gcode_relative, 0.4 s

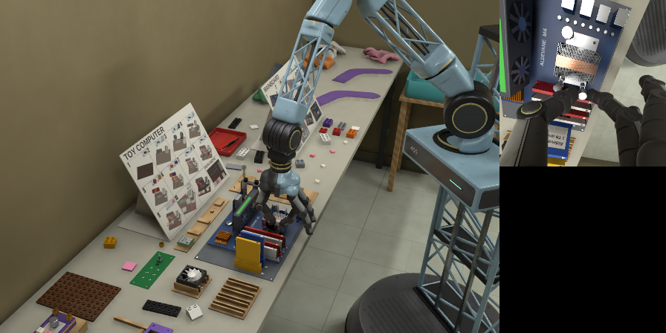R 605 -56 72, -1 0 -100, -88 47 0, 10, tips 0 -18 175, 30 99 175, 0 15 178, -30 95 176. Camera 1098 1171 1015, -27 -82 -50, -95 30 1

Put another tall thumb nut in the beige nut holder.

G91 G1 X-0.4 Y-0.9 Z31.0 A0.0 B0.0 C0.0 S0.0
M100 (thumb) 0.0 -1.3 -0.1
M100 (index) 0.0 -4.4 1.4
M100 (middle) 0.0 1.9 0.1
